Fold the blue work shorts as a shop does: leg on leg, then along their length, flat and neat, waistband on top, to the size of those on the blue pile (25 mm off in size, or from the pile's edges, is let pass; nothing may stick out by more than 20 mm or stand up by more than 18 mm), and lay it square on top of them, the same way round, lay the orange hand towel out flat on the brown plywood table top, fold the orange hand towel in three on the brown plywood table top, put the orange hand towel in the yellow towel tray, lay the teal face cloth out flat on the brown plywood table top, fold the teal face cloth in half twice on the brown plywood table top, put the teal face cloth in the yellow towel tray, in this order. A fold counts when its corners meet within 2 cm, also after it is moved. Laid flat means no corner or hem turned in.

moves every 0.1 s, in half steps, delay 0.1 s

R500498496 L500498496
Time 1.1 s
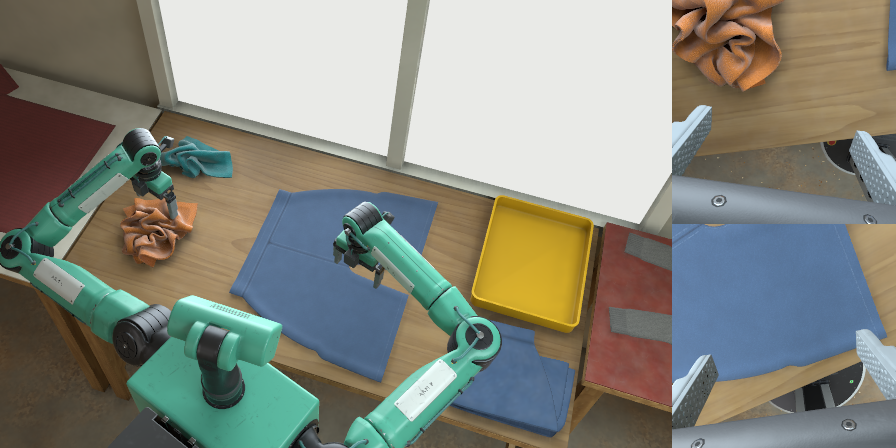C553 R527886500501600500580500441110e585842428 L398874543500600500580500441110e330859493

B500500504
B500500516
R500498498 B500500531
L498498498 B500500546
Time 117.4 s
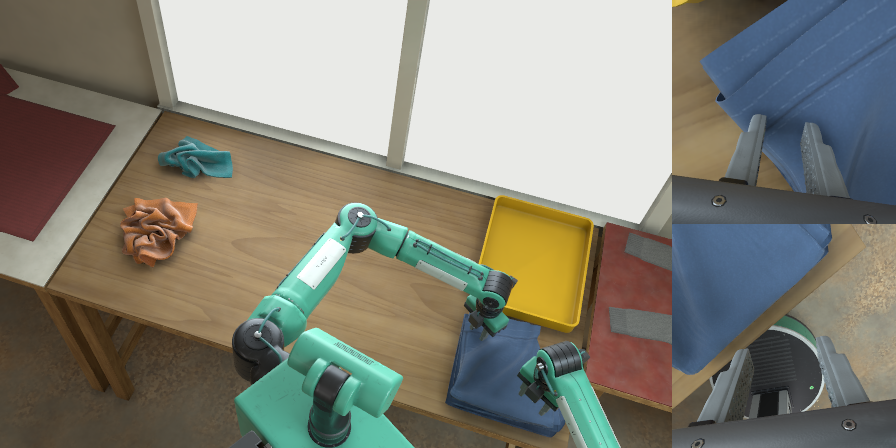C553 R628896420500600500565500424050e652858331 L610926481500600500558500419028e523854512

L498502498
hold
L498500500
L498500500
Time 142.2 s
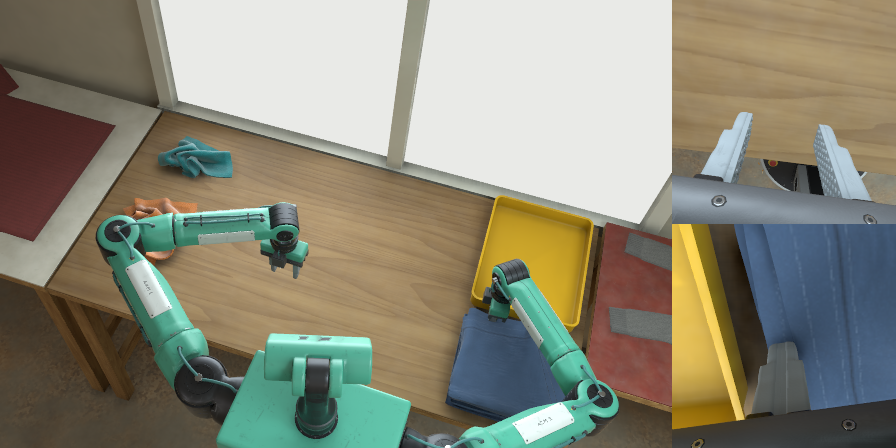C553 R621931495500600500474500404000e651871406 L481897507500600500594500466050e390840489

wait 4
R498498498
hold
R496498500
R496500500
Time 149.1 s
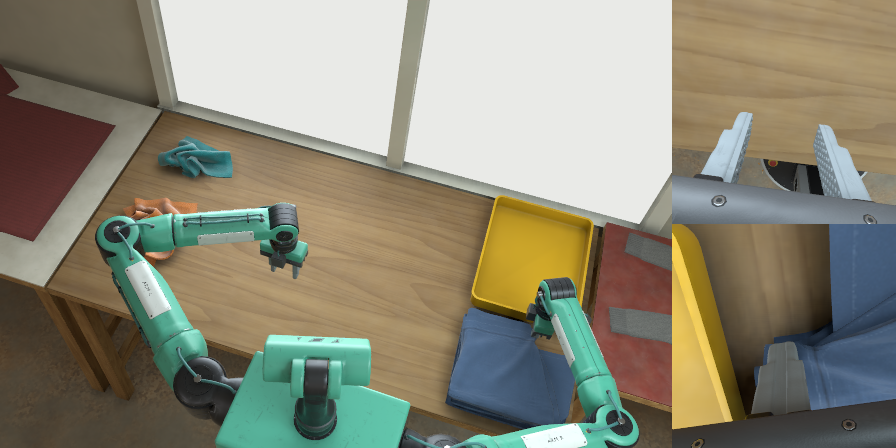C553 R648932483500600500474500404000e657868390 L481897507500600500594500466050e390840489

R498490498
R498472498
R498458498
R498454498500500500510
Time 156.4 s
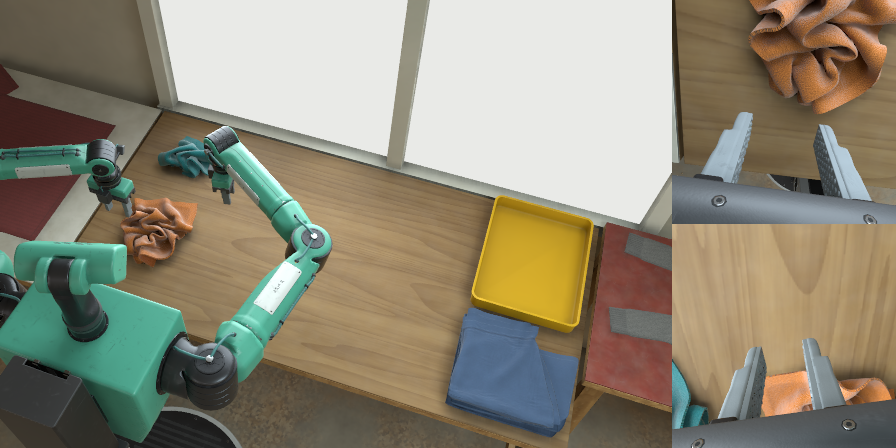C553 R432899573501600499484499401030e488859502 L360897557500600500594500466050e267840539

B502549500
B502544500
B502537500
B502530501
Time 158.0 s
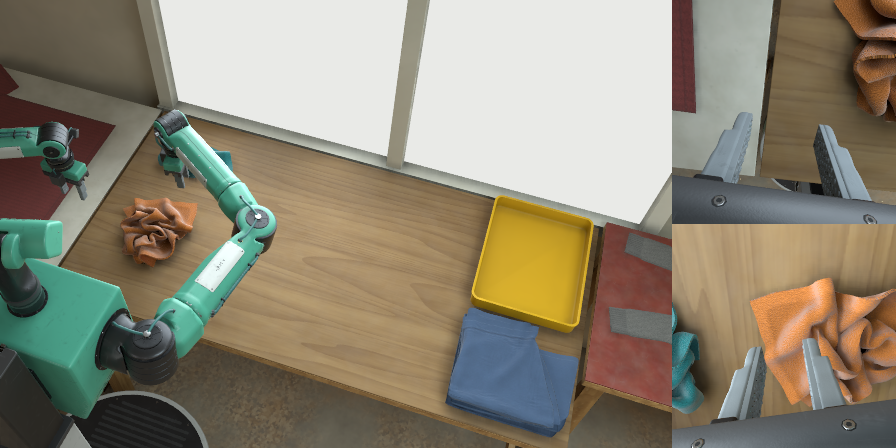C553 R405899584501600499484499401030e463859512 L334897569500600500593500464050e244840551

R498512506 L537512525500526500500
R498516508 L541520531500530500497
R498522508502498500500 L543524531500532500500
R500526506 L543528529502532500500
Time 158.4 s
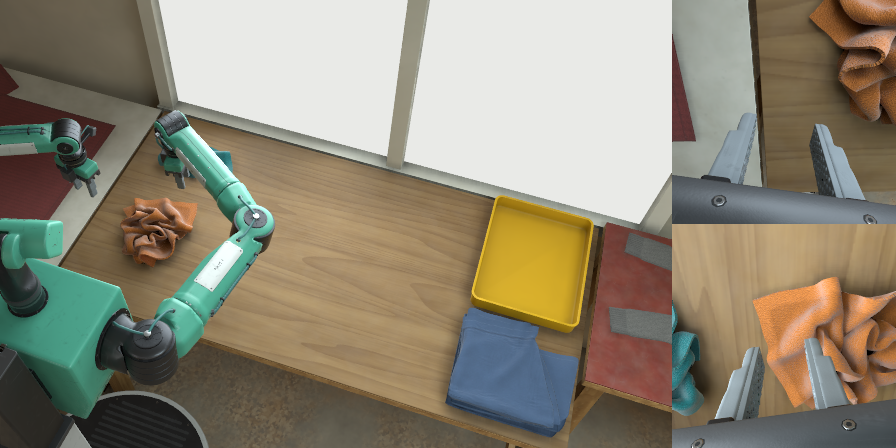C553 R405903586501600499485499401033e461860513 L342901575500600499584500446043e253842556

R500530506500498500500 L541532525502532500500
R500532506500498502503 L537536521500532500496
R500534504 L533538519500534498500e536514515
R500536504502498500500 L531540517500532498500
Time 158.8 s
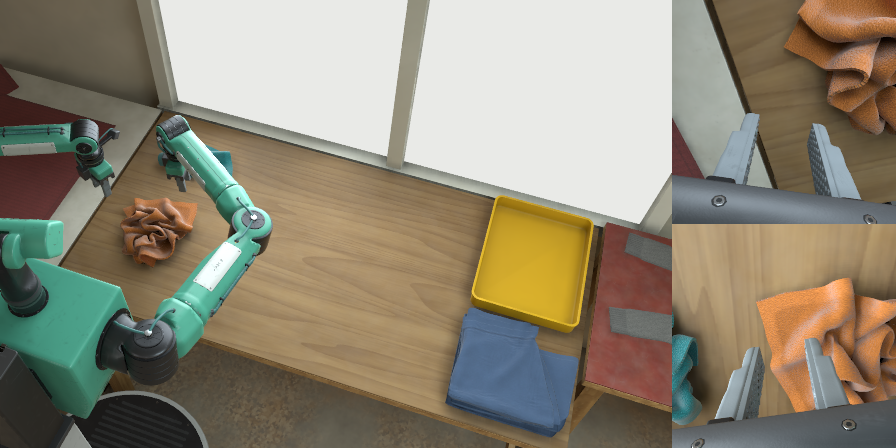C553 R404910588500600499486500401036e460864513 L350908581500600499569500428039e261846559

R500540504 L528540513502530500500
R502542502500498500500 L526544509502528500497
R504546502 L524550507500524500500
R502552500 L520556507500518500500
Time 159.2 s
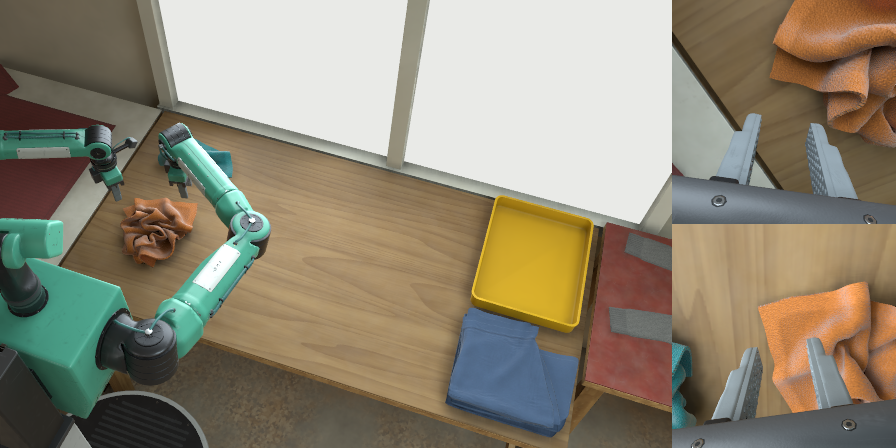C553 R404919589500600500488500401036e458868513 L356918585500600500552500414036e267850562

R502550500 L516554502500514500500
R502540500 L512544502502510500500
R502526498 L508528498502508500500
R500514498 L504516498e508506502
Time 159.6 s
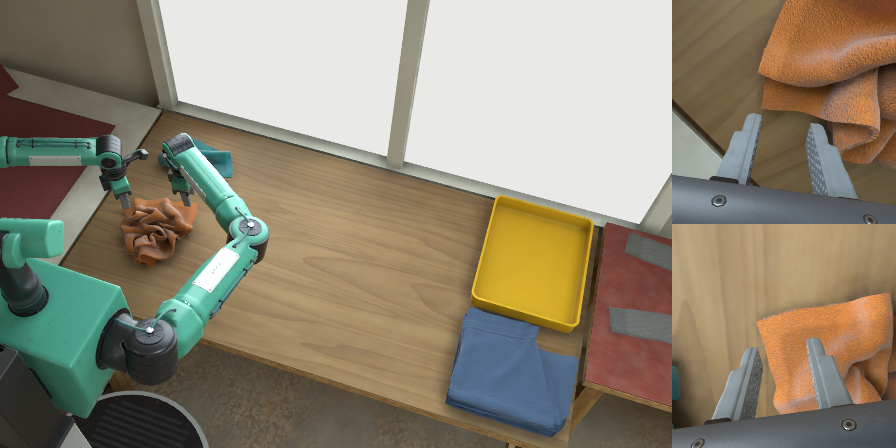C553 R405929590500600500488500401036e457872512 L359929586500600500543500410036e271856562

L502506498e506498502
R500500498
hold
hold
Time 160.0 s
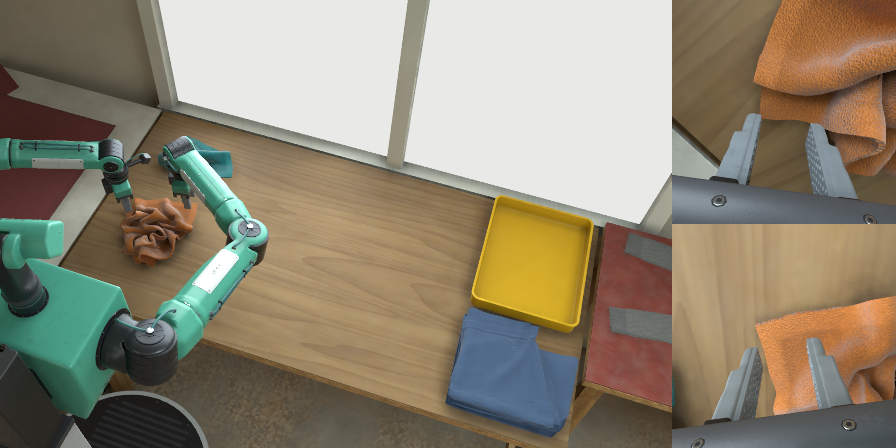C553 R405930590500600500488500401036e457873512 L359930586500600500542500409036e271855563

R500500498 L500500498
R500502498 L500502498
R500508496 L500506498
R502512496 L500510498
R502516498 L500516498500502500500
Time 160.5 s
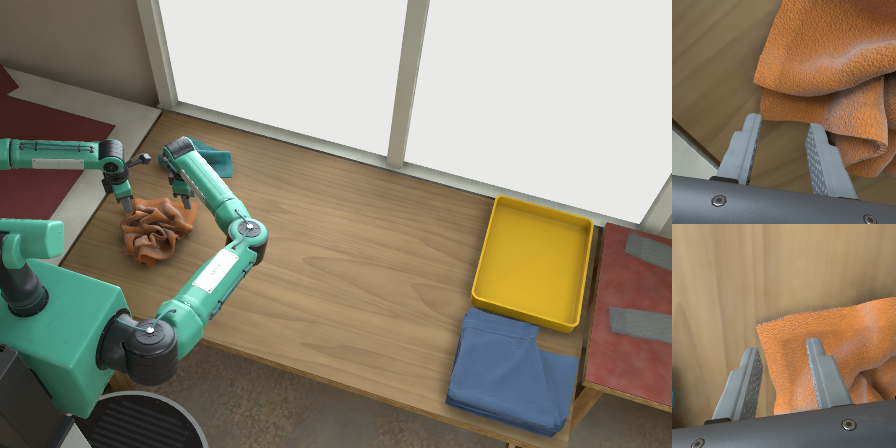C553 R405932590500600500488500401036e457874512 L359932586500600500542500409036e272856563

R502520498 L502520498
R500522498 L502520498
R502520498 L502520496
R502516498502500500500 L500518496
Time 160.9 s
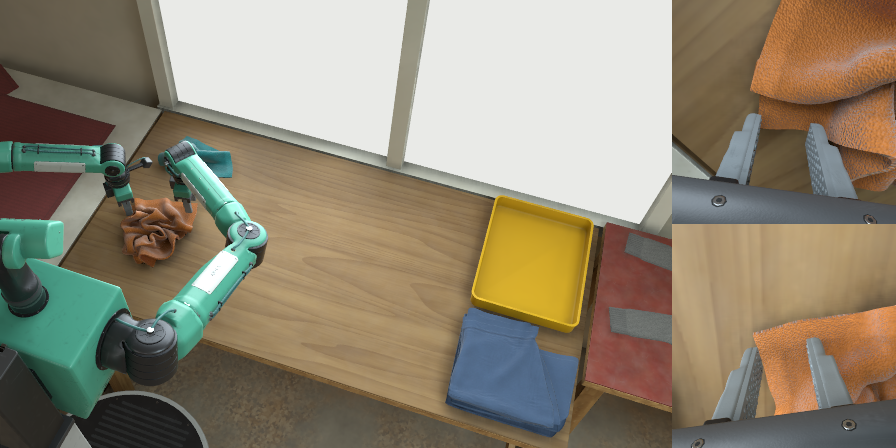C553 R405936590500600500488500401036e456876512 L359936586500600500541500409036e272858563

R500512496 L500514498
R500508496 L502506500500500498500
R500504498 L502502498
L500500498
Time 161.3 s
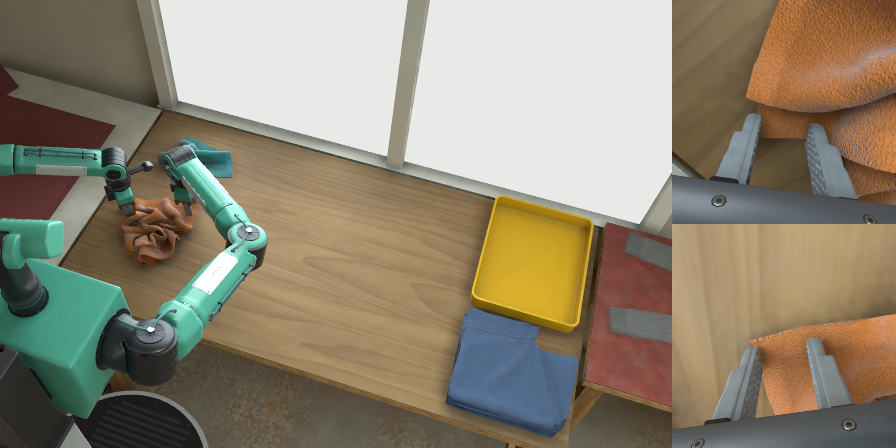C553 R405939590500600500488500401036e456877511 L359939586501600500541500409036e272860562

hold
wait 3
R502500496 L500500498
R502502496 L500502498
R500506498 L502504496
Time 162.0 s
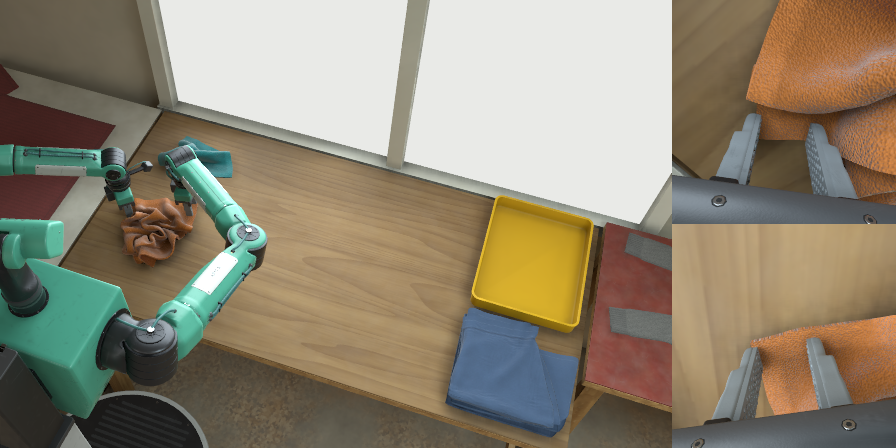C553 R405939590500600500488500401036e456877511 L359939586501600500541500409036e272860562

R500506498 L502504496
L500506498
L500506498
hold
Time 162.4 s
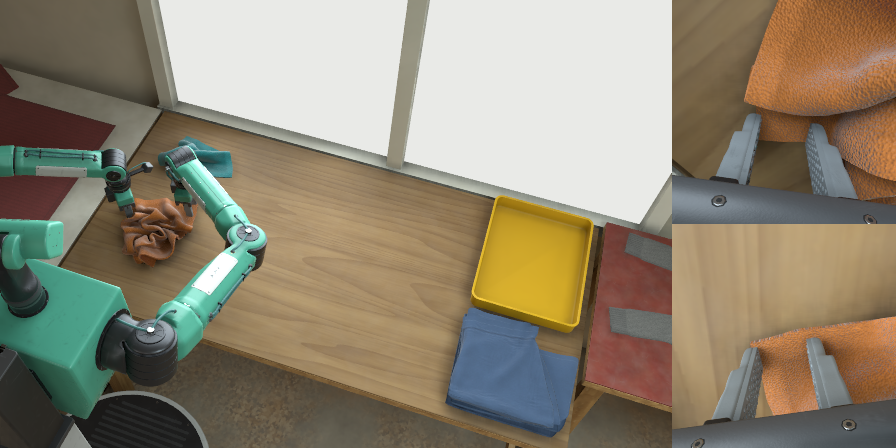C553 R405940590500600501488501401036e456877511 L359940586501600500541500409036e272861562

hold
R500506498500500500494 L500506498500500502494
L500504498
R500504498
R502504498
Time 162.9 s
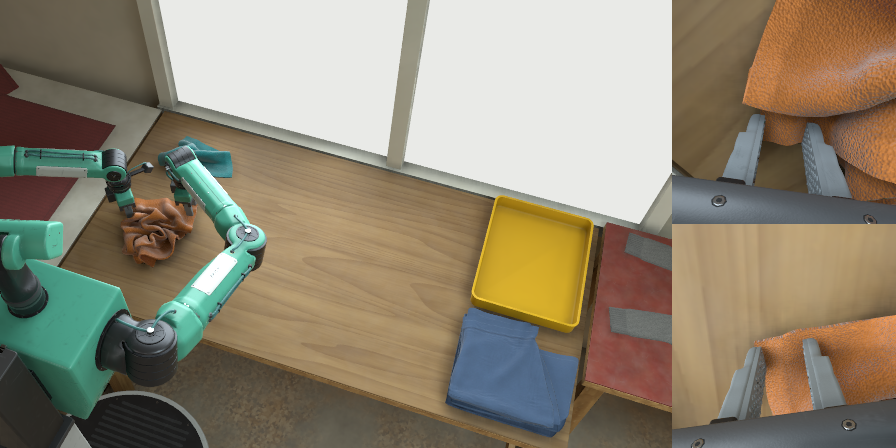C553 R405940590500600501488501401030e456877512 L359940586500600500541500409031e273861562

R502504498500500500494 L500504498500500500494
hold
hold
hold
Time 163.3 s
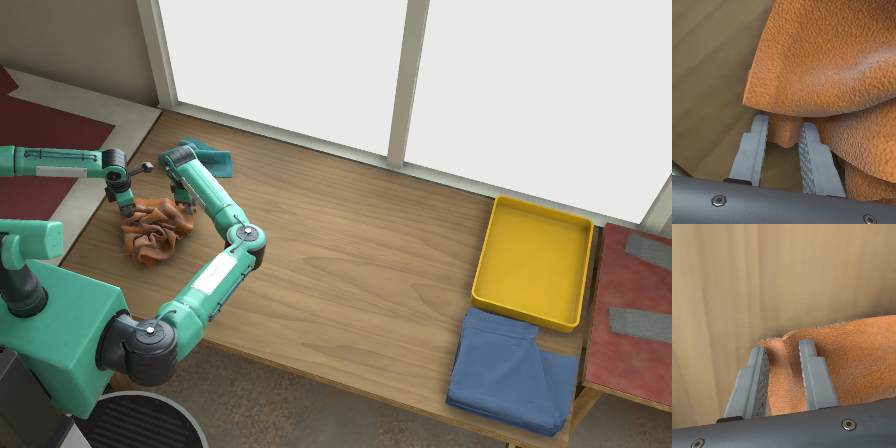C553 R405940590500600500488500401024e456877512 L359940586501600500541500409025e273861562

R502504498500500500495 L500504498500500500494
hold
hold
hold
R502506498500500500494 L500506498500500502494
